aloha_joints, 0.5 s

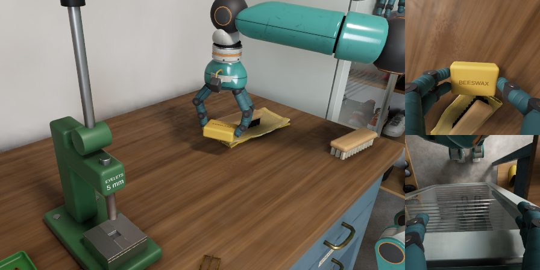R joints 169 43 -99 101 -33 82 171, 301 39 1163, 0 0 -100, 0 100 0, 126, tips 0 -75 146, 12 74 147, -12 74 147. L joints 18 101 5 63 -80 94 3, 385 684 962, 1 -1 -100, 92 40 1, 66, tips 0 44 145, 12 -39 146, -12 -39 146. Torso joints 420. Camera -63 1201 1293, 62 -63 -46, -70 -71 3
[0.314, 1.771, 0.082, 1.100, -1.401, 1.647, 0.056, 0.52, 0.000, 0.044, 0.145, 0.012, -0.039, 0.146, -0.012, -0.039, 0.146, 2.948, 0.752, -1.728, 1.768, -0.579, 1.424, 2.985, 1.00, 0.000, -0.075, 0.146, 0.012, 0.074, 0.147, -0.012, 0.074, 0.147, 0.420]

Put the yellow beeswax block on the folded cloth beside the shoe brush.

[0.146, 1.747, 0.375, 1.501, -1.414, 1.703, 0.188, 0.41, 0.000, 0.034, 0.144, 0.012, -0.031, 0.146, -0.012, -0.031, 0.145, 2.946, 0.752, -1.728, 1.770, -0.580, 1.421, 2.984, 1.00, 0.000, -0.075, 0.146, 0.012, 0.074, 0.147, -0.012, 0.074, 0.147, 0.421]
